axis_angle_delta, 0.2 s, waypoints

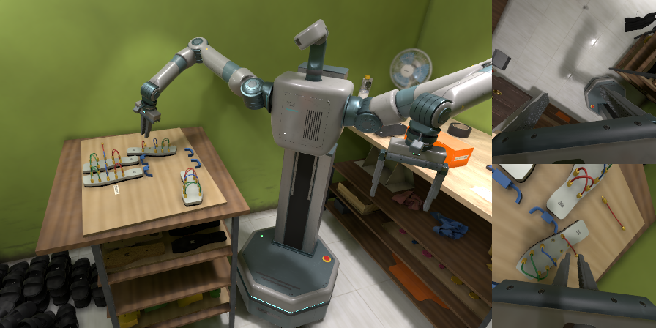R 173 -788 118, -9 -33 -94, -12 -93 34, 18. L 472 380 319, 0 0 -100, 0 -100 0, 128. Base. Camera 1315 276 833, -79 -34 -51, -42 91 4

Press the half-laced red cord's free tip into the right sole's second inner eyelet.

right position: -0.7 -0.6 0.0; rotation: 0.23 0.30 0.92 11.4
left position: 0.0 0.0 0.0
base: 0.0 0.0 0.0
